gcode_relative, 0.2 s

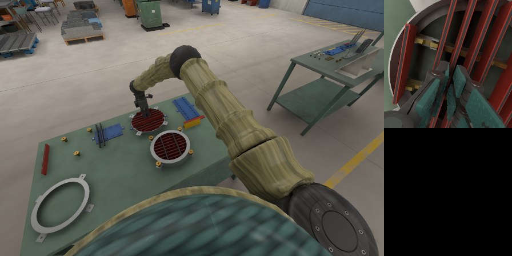R 949 -37 54, 0 0 -100, -100 -9 0, 10. Base. Camera 122 -32 777, 60 -27 -76, -41 -91 0

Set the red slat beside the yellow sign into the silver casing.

G91 G1 X-2.9 Y-9.5 Z20.8
